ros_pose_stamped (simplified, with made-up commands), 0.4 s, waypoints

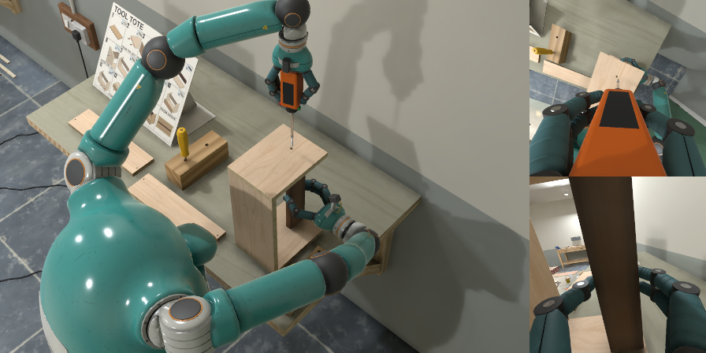R 495 94 151, -24 97 3, 97 24 -8, 53, tips 0 -37 146, 12 33 146, -12 35 146. L 477 95 509, -1 0 -100, 58 -82 0, 35, tips 0 26 145, 12 -26 146, -12 -26 146. Base. Camera -169 -907 1605, 32 57 -76, 85 -52 -3
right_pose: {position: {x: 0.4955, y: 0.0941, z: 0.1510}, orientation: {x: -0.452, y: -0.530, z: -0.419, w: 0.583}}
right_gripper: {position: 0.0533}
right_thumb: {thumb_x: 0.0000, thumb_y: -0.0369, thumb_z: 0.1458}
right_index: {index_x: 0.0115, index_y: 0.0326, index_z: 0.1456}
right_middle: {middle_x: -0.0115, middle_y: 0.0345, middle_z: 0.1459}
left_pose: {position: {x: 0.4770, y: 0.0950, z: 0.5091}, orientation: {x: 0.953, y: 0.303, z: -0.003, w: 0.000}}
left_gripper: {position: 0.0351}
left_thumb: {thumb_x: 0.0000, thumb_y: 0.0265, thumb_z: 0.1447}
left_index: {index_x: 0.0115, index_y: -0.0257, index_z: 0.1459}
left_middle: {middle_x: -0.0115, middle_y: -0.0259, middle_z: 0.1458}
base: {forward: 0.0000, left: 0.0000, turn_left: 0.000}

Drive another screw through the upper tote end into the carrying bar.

right_pose: {position: {x: 0.4951, y: 0.0942, z: 0.1516}, orientation: {x: -0.452, y: -0.529, z: -0.420, w: 0.583}}
right_gripper: {position: 0.0384}
right_thumb: {thumb_x: 0.0000, thumb_y: 0.0024, thumb_z: 0.1331}
right_index: {index_x: 0.0115, index_y: 0.0009, index_z: 0.1336}
right_middle: {middle_x: -0.0115, middle_y: 0.0028, middle_z: 0.1363}
left_pose: {position: {x: 0.4771, y: 0.1006, z: 0.4991}, orientation: {x: 0.953, y: 0.303, z: -0.003, w: 0.001}}
left_gripper: {position: 0.0205}
left_thumb: {thumb_x: 0.0000, thumb_y: -0.0105, thumb_z: 0.1269}
left_index: {index_x: 0.0115, index_y: 0.0026, index_z: 0.1355}
left_middle: {middle_x: -0.0115, middle_y: 0.0049, middle_z: 0.1329}
base: {forward: -0.0001, left: 0.0001, turn_left: 0.000}
